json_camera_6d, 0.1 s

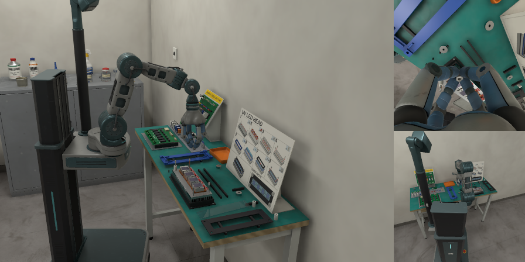R -13 59 1672, 4 98 21, 44 17 -88, 10, tips 0 -14 157, 13 0 157, 0 15 157, -15 0 157. Base. Camera 792, 3 -93 -36
{"arm": {"position": [-0.013, 0.059, 1.672], "rotation": [0.896, -0.122, 0.427, 0.443, 0.169, -0.881], "gripper": 0.010, "thumb": [0.000, -0.014, 0.157], "index": [0.013, 0.000, 0.157], "middle": [0.000, 0.015, 0.157], "ring": [-0.015, 0.000, 0.157]}, "base": [0.000, 0.000, 0.000]}

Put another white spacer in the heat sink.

{"arm": {"position": [-0.028, 0.078, 1.638], "rotation": [0.933, -0.101, 0.346, 0.359, 0.157, -0.920], "gripper": 0.000, "thumb": [0.000, -0.011, 0.156], "index": [0.009, 0.000, 0.155], "middle": [0.000, 0.010, 0.155], "ring": [-0.009, 0.000, 0.154]}, "base": [0.000, 0.000, 0.000]}
